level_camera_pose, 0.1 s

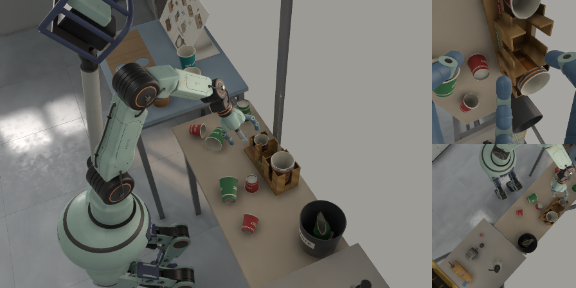R 36 1263 1046, 44 88 -14, 85 -47 -24, 71, tips 0 -62 147, 54 31 146, 5 -3 135. Base. Camera 1437, -5 77 63, 100 6 0
R509816511544588486585453476071t500500500i500500500m500500500 B500500500

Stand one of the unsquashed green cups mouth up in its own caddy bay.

R502820515533594499585469458071m500501500
